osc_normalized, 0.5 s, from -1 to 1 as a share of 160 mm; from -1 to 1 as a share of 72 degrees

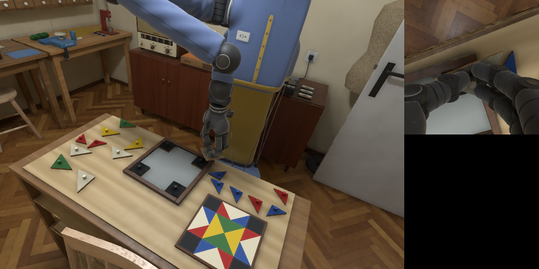R 633 7 90, 0 0 -100, 50 87 1, 3, tips 0 -14 177, 15 9 178, -15 14 178. Base. Camera 1279 177 663, -76 -25 -60, -38 92 9

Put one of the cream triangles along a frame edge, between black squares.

[-0.011, -0.591, -0.059, -0.002, -0.002, -0.049, 1.00, 0.000, 0.000, 0.000, 0.000, 0.000, 0.000, 0.000, 0.000, 0.000, 0.000, 0.000, 0.000]
